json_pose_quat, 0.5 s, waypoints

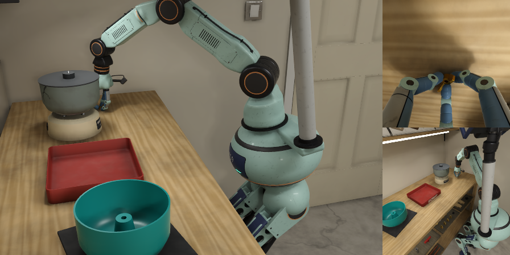R 483 -388 16, 11 -11 -99, 50 87 -4, 12, tips 0 -14 147, 14 8 146, -10 6 145. Base. Camera 568 1246 585, -26 -89 -38, -96 28 0
{"arm": {"position": [0.483, -0.388, 0.016], "rotation": [0.069, 0.256, 0.964, -0.038], "gripper": 0.012, "thumb": [0.000, -0.014, 0.147], "index": [0.014, 0.008, 0.146], "middle": [-0.010, 0.006, 0.145]}, "base": [0.000, 0.000, 0.000]}

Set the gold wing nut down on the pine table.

{"arm": {"gripper": 0.054, "thumb": [0.000, -0.034, 0.146], "index": [0.035, 0.020, 0.146], "middle": [-0.028, 0.016, 0.146]}}
